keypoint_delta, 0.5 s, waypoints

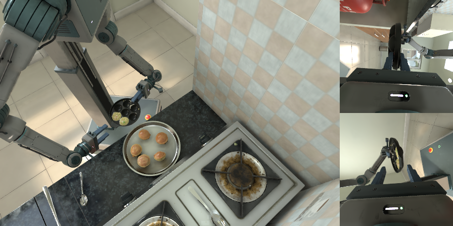R -374 1016 464, 55 28 79, -16 96 -23, 60. L -248 1049 659, -53 -1 -85, 0 -100 1, 18. Camera 1728, -4 87 48, 100 4 0

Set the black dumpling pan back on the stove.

R514574528495445486523408525 L500501500500511500499475499
